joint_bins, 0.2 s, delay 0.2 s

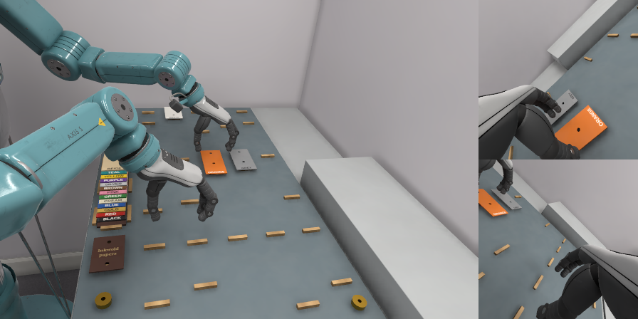R joints 55 43 -79 114 22 -74 75, 461 -162 104, 0 0 -100, 100 0 0, 65, tips 16 7 124, 22 87 126, 4 87 125. L joints 38 11 -38 76 8 -67 36, 579 126 69, 0 0 -100, -100 0 0, 65, tips 15 -7 125, 21 -87 125, 4 -87 125. Torso joints 384. Base. Camera 413 -629 512, 26 81 -52, 97 -24 10

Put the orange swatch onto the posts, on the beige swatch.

128 128 128 128 128 128 128 173 128 128 128 128 128 128 128 128 128 128 128 128 128 128 128 128 174 128 128 128 128 128 128 128 128 128 128 128 128 128
